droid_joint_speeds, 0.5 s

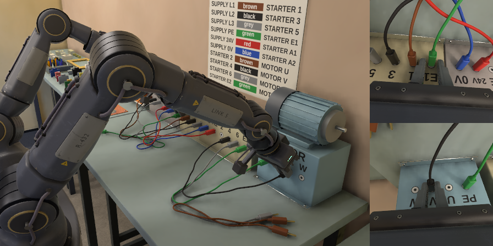R joints 12 30 -4 85 -7 24 -17, 633 -361 80, 62 2 -78, -2 100 1, 12. L joints -21 39 -12 82 -29 35 28, 641 140 81, 52 0 -86, -1 100 0, 22. Torso joints 435. Base. Camera 8 -831 526, 52 76 -39, 83 -56 0

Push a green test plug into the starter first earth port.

[-0.02, -0.10, -0.04, 0.13, -0.03, 0.00, 0.02, 1.00, -0.04, -0.05, -0.03, 0.09, -0.02, -0.03, 0.04, 0.83, 0.000, 0.002, 0.000, 0.005]
